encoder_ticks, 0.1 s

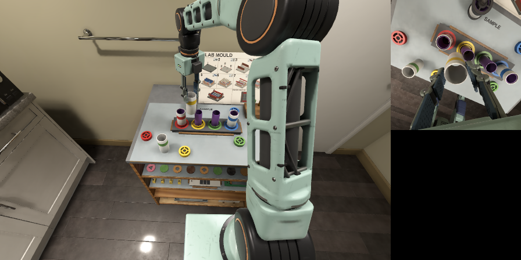R joints -4 32 21 80 -12 70 -16, 555 165 248, -1 0 -100, 66 -75 0, 46. Torso joints 394. Base. Camera -4 136 685, 64 1 -77, 2 -100 0
2008,2413,2286,2960,1917,2847,1869,46,394,0,0,2048

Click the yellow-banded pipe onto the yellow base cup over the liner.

2031,2429,2278,2940,1913,2850,1837,36,394,0,0,2048
